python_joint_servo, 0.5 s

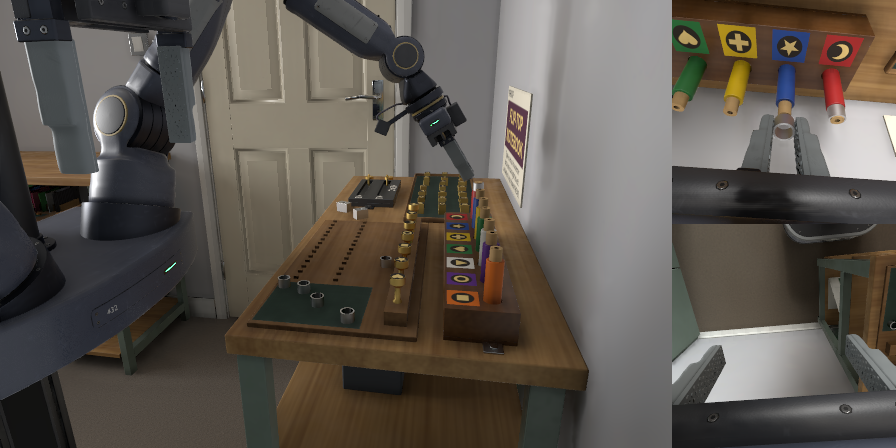R joints -23 2 -16 101 -20 80 11, 377 -252 1091, 0 0 -100, 0 100 0, 110. L joints -9 36 -27 87 7 25 -20, 630 309 951, 53 0 -85, 0 100 0, 18. Torso joints 498. Base. Camera 589 -552 1136, -21 92 -32, 98 21 -3
right.servo_j([-0.402, 0.043, -0.274, 1.759, -0.341, 1.398, 0.199])
right.gripper.move(0.110)
left.servo_j([-0.159, 0.629, -0.466, 1.514, 0.128, 0.437, -0.342])
left.gripper.move(0.018)
torso.move(0.498)
base.move(0.000, 0.000, 0.000)

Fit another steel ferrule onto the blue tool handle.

right.servo_j([-0.403, 0.042, -0.274, 1.760, -0.342, 1.399, 0.199])
left.servo_j([-0.136, 0.660, -0.447, 1.460, 0.139, 0.436, -0.348])
left.gripper.move(0.010)
